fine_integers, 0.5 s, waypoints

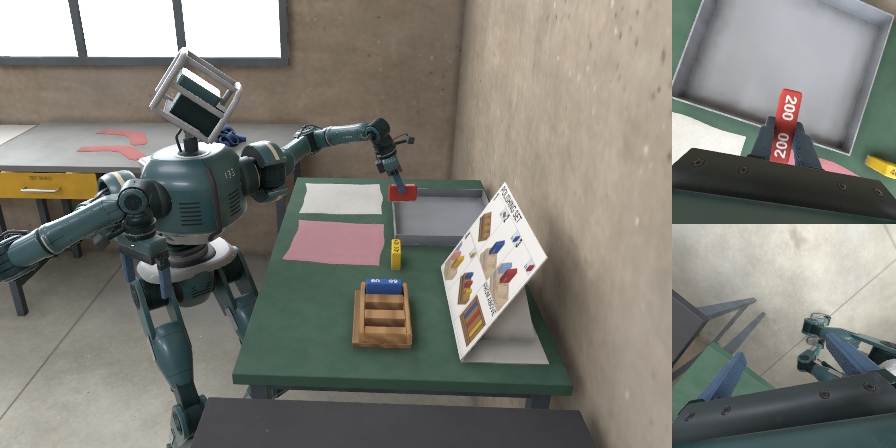R 347 -268 156, 0 -1 -100, -95 -31 0, 110. L 199 623 124, 21 33 -92, 83 -55 -1, 25. Base. Camera 1506 -613 830, -73 54 -42, 60 80 -1
34663,-26797,15636,25361,-18355,145,11000,19871,62287,12417,-25576,-13691,-5084,2474,0,0,0

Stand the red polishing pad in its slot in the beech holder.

34659,-26805,15588,25362,-18353,137,11000,33543,48023,12548,-25925,-13269,-5106,1176,-11,5,4
